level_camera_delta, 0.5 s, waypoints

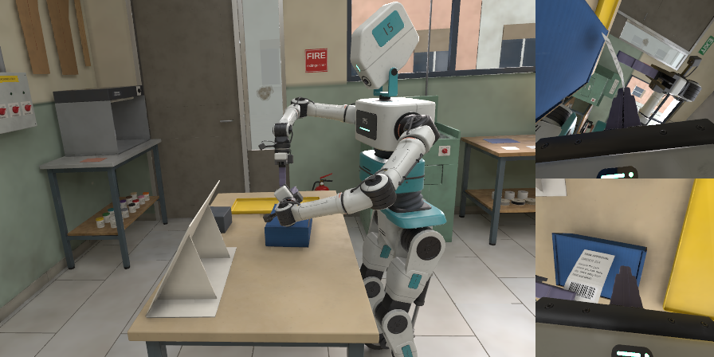R 37 488 1517, -3 98 -21, 15 21 97, 0. L 79 450 1416, 16 0 99, -57 -82 9, 0. Base. Camera 1427, -1 27 96, 100 5 0

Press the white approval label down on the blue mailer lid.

R500500500500500500500 L497507487500501500501 B500500500
